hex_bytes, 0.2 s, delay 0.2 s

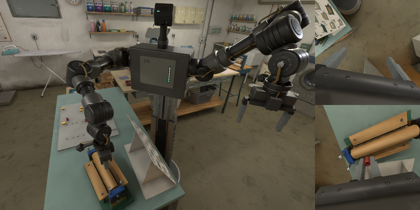R -212 621 469, 1 100 0, -49 1 87, 16. L 362 311 419, 0 100 0, 94 0 -35, 110. Base. Camera 1668, 2 52 85, 100 -5 0

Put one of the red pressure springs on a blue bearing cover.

7FB7F28007FA803801F038068078028008008000008008008E9
